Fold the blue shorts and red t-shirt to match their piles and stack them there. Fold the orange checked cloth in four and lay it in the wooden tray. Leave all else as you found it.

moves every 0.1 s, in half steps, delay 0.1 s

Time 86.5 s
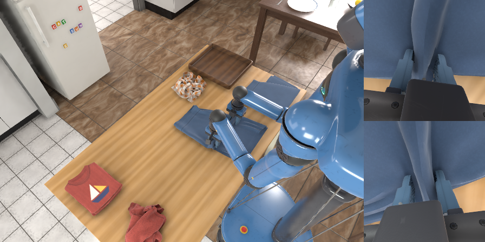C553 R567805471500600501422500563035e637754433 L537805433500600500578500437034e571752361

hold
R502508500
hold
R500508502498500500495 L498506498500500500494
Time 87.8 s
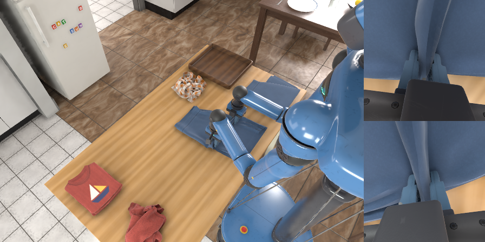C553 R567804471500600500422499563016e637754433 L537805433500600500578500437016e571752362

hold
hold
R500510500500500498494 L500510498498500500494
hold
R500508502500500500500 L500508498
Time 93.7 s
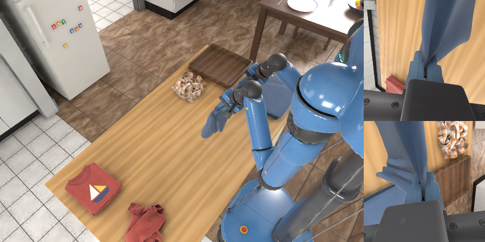C553 R567729471457583535435445553008e654724425 L536729433458584535565555447008e578725349

hold
hold
hold
hold
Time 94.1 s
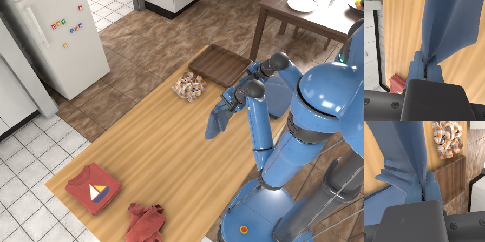C553 R567727471456582536436443552008e654724425 L536727433456582536564557448008e578725349

R502498500 B499497500
B498492500
B496487500
B495482500
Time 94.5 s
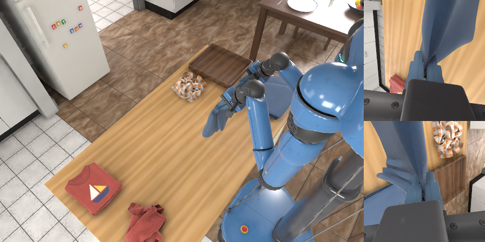C553 R568727472456582536436443552008e655724426 L537727434456582536564557448008e579725350

B494477500
B493473500
B491469500
B490466501
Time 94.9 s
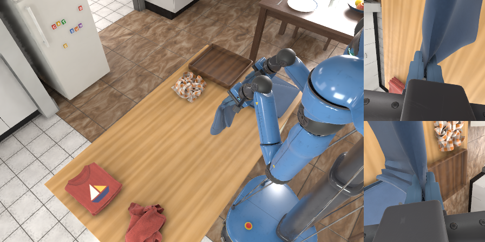C553 R577727478456582536436443552008e663724432 L546727440456582536564557448008e588725356

B490462501
B489459500
B488457500
B487455500
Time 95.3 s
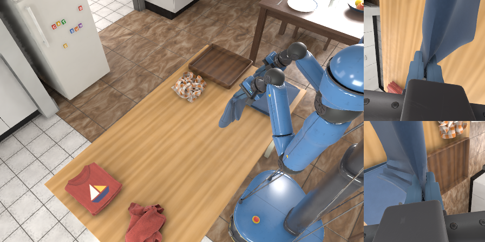C553 R590727488456582536436443552008e677724443 L560727450456582536564557448008e602725366

B487452500
B487451500
B487451500
L500498500 B487451500
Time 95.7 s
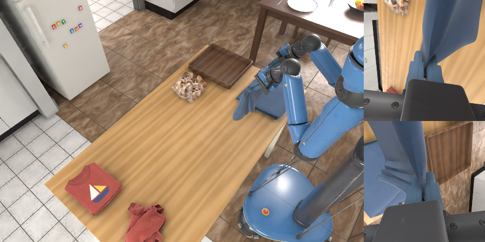C553 R609727501456582536436443552008e695724455 L578727463456582536564557448008e620725379

B487451501
B487453501
B487454500
R500498498 B487456500
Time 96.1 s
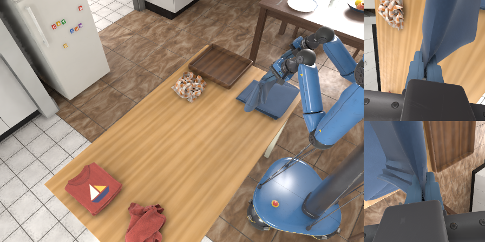C553 R627727515455582535436443552008e713724469 L596727476455582536564557448008e638725392

B488458500
B489460500
B490464500
B491468500
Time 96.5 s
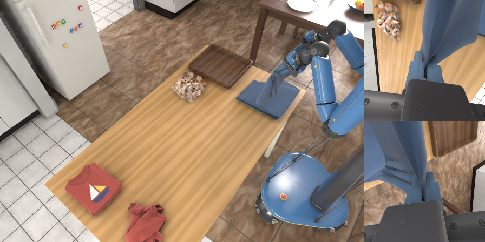C553 R643727526455582536436443552008e730724480 L612727488455582536564557448008e654725404

B493472500
B494475501
R498498498502500500500 B495480500
B495485500
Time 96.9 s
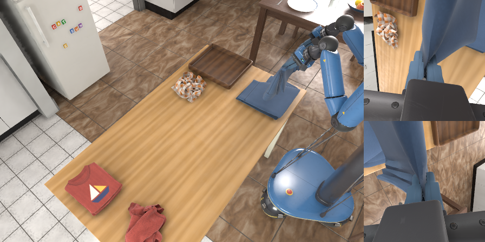C553 R654727534455582535436443552008e740724488 L623727496455582535564557448008e665725412

B497490500
B499495500
hold
hold
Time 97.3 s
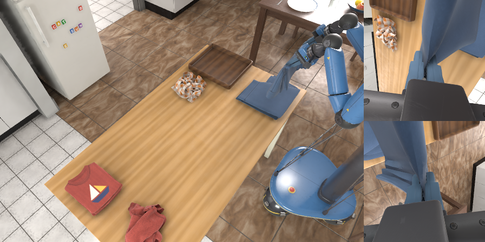C553 R658727537455582536436443551008e745724491 L628727499455582535564557448008e669725415

hold
hold
hold
hold
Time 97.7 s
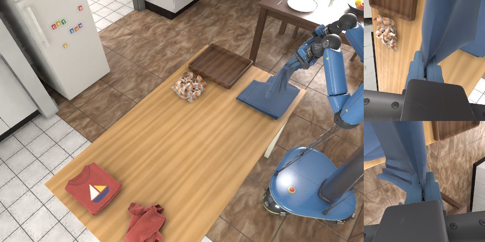C553 R657727537455582536436443551008e745724491 L627727499456582536564557448008e669725414

hold
hold
hold
hold
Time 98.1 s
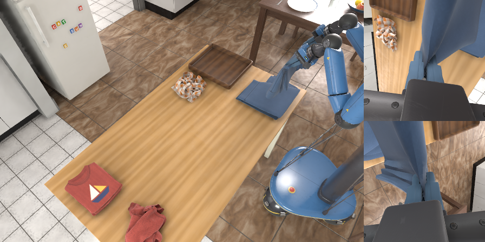C553 R658727537455582536436443551008e745724491 L627727499455582536564557448008e669725415

hold
hold
hold
hold
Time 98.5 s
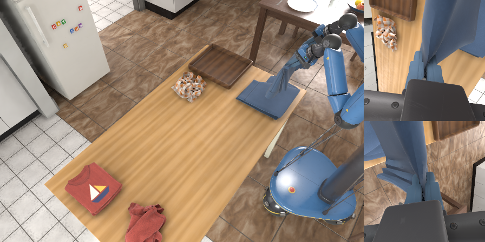C553 R658727537455582536436443551008e745724491 L627727499456582536564557448008e669725414

hold
hold
hold
hold
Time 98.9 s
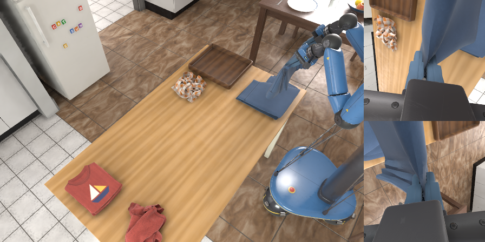C553 R658727537455582536436443551008e745724491 L627727499456582536564557448008e669725414

hold
hold
hold
hold
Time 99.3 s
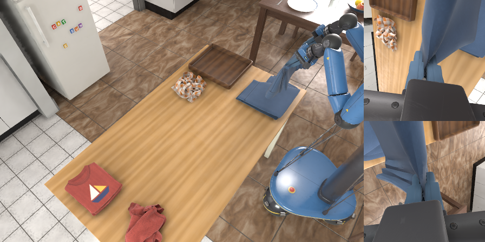C553 R658727537455582536436443551008e745724491 L627727499455582536564557448008e669725414

hold
hold
hold
hold
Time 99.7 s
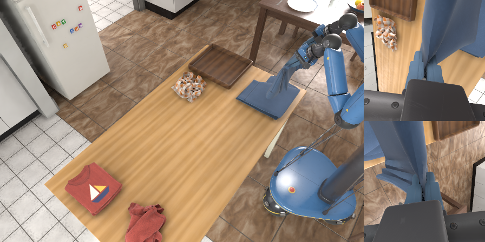C553 R658727537455582536436443551008e745724491 L627727499456582536564557448008e669725414

hold
hold
hold
hold
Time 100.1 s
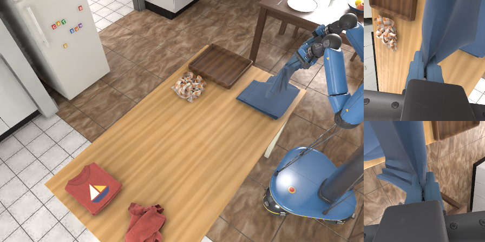C553 R658727537455582536436443551008e745724491 L627727499455582536564557448008e669725414

hold
hold
hold
hold
